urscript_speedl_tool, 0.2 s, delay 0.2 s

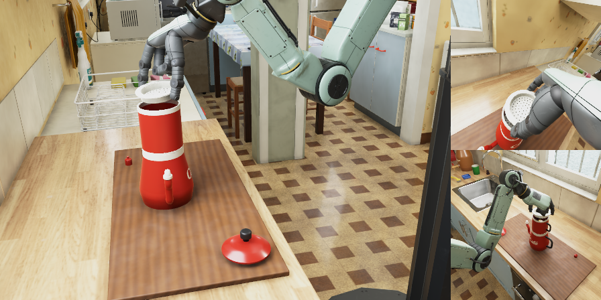R -152 259 949, -24 94 -24, -71 0 70, 64, tips 19 1 149, 20 114 150, 8 54 76, -14 52 67. Camera 538, -1 40 92, 100 4 0

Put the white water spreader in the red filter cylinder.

speedl(in_tool([0.012, -0.010, 0.044, 0.06, -0.12, 0.02]), a=5)
rq_move(147)
set_thumb([0.000, 0.000, 0.000])
set_index([0.000, 0.000, 0.000])
set_middle([0.000, 0.000, 0.000])
set_ring([0.000, 0.000, 0.000])
